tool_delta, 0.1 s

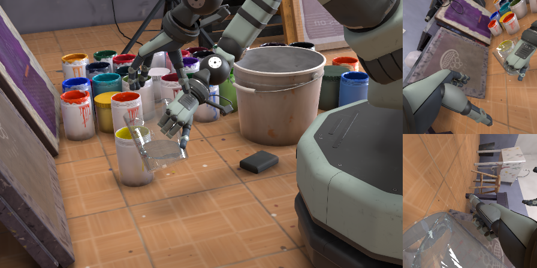R -108 522 1137, -66 75 -3, -16 -18 -97, 0, tips 56 80 66, 19 38 54, 4 37 50, -11 35 45. L -86 345 989, 0 100 0, 90 0 -44, 81, tips 13 10 103, 18 -89 104, 3 -89 105, -11 -90 102. Camera 710, -2 41 91, 100 4 0

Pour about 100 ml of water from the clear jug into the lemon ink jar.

R519506505507487489500t499500500i500501497m500501498r500502498 L500500500500500500500
